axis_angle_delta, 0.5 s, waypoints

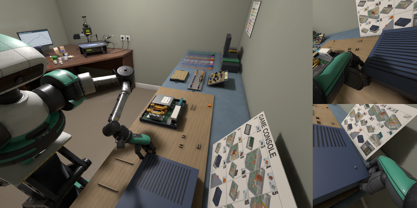R 702 -126 44, -7 28 -96, 74 66 14, 17, tips 13 25 124, 14 70 125, 6 44 72, -10 40 64, -21 39 58. L 500 163 44, 28 -9 -96, -73 -67 -15, 17, tips 13 -26 124, 14 -71 125, 6 -43 72, -10 -40 64, -21 -39 57. Base. Camera 699 -255 644, -29 78 -55, 94 34 -1

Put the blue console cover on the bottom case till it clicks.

right position: -0.4 0.8 0.0; rotation: 0.44 0.34 0.83 0.6; gripper: 0.2; thumb: 0.4 1.6 -0.4; index: 0.3 -1.6 -0.4; middle: 0.0 0.0 -0.5; ring: 0.0 0.0 -0.5; little: 0.0 0.0 -0.4
left position: 0.4 -0.6 0.1; rotation: -0.49 -0.44 -0.75 0.5; gripper: 0.2; thumb: 0.4 -1.5 -0.4; index: 0.4 1.8 -0.5; middle: 0.0 0.0 -0.5; ring: 0.0 0.0 -0.4; little: 0.1 -0.1 -0.3
base: 0.0 0.0 0.0
